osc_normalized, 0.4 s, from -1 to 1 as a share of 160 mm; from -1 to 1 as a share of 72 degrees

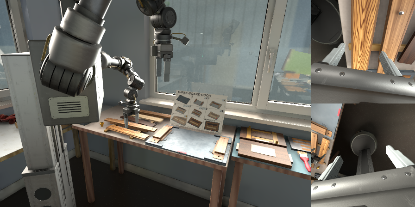R 379 -79 477, 0 0 -100, 0 -100 0, 110. L 288 363 88, 0 0 -100, 78 63 0, 87. Base. Camera 192 -791 593, 21 93 -30, 98 -22 0

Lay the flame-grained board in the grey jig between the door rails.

[0.000, 0.000, 0.000, 0.000, 0.000, 0.000, -1.00, -0.186, 0.149, -0.186, -0.001, -0.002, 0.091, -0.58, 0.000, 0.000, 0.000]
